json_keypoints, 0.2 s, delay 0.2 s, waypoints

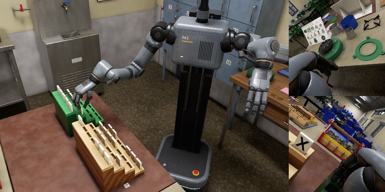R 530 -502 181, 21 -13 -97, 77 -58 25, 17, tips 16 30 123, 25 63 125, 6 64 125, -13 40 66. L 519 277 380, 0 0 -100, -100 0 0, 96, tips 17 13 122, 29 -106 123, 6 -107 125, -18 -107 121. Camera 1431 130 954, -79 -26 -56, -32 95 1
{"right": {"points": [504.8, -486.3, 297.5, 515.8, -490.9, 176.7, 544.6, -512.5, 185.9], "thumb": [16.4, 29.8, 123.4], "index": [25.0, 63.4, 124.5], "middle": [5.6, 63.7, 124.7], "ring": [-13.1, 40.0, 66.3]}, "left": {"points": [518.7, 276.7, 499.7, 460.7, 276.8, 379.8, 576.7, 276.8, 379.7], "thumb": [16.8, 12.6, 122.0], "index": [29.1, -106.0, 123.5], "middle": [5.6, -106.9, 124.6], "ring": [-18.0, -107.0, 121.0]}}

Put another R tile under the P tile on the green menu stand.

{"right": {"points": [569.8, -405.8, 299.0, 579.4, -408.2, 178.0, 608.6, -429.9, 186.5], "thumb": [16.3, 29.9, 123.4], "index": [25.4, 63.4, 124.5], "middle": [5.6, 63.8, 124.6], "ring": [-13.2, 40.0, 66.4]}, "left": {"points": [519.0, 276.8, 499.7, 461.0, 276.7, 379.7, 577.0, 276.9, 379.6]}}
